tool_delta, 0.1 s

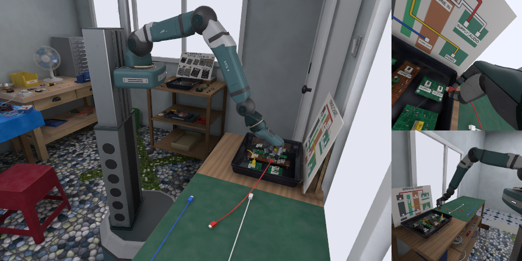R 318 476 777, 9 99 4, 80 -5 -60, 1, tips 15 36 124, 16 58 125, 6 45 63. Base. Camera 1358, 1 42 91, 100 -2 0

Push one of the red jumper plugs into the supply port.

R523514528500492484499t501513495i502486495m500500500 B500500500
